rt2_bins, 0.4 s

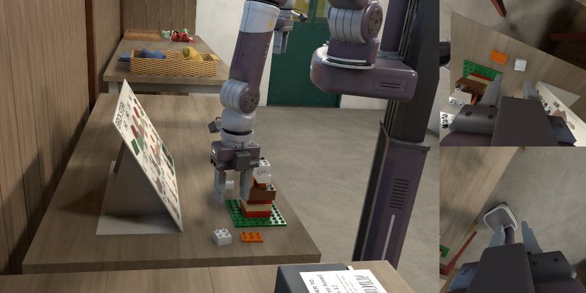R 285 -361 323, 1 0 -100, -33 -94 0, 37. L 278 496 106, -1 -1 -100, 83 55 -1, 48. Base. Camera 142 1306 525, 19 -92 -35, -97 -23 7

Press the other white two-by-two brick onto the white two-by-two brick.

0 128 128 128 128 128 128 154 131 144 92 128 128 136 126 128 128 128
